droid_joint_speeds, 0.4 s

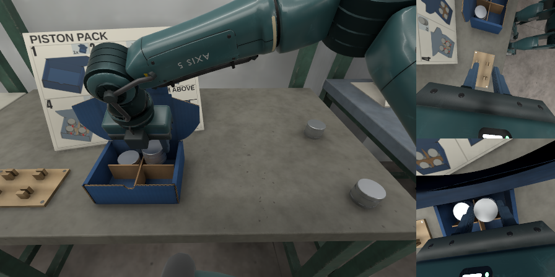R joints 119 -1 -109 92 -81 73 -83, 445 73 897, 34 -4 -94, -12 -99 0, 49. L joints 99 65 -66 81 117 -115 -67, 431 363 1033, -6 -42 -90, -99 12 1, 30. Torso joints 255. Base. Head -7 40. Camera 114 -11 1192, 76 -10 -65, -13 -99 0

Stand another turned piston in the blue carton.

[-0.05, 0.06, -0.07, 0.12, -0.10, -0.08, 0.08, 0.65, 0.00, 0.00, 0.00, 0.00, 0.00, 0.00, 0.00, 0.73, 0.000, 0.000, 0.000, 0.000, 0.00, 0.00]
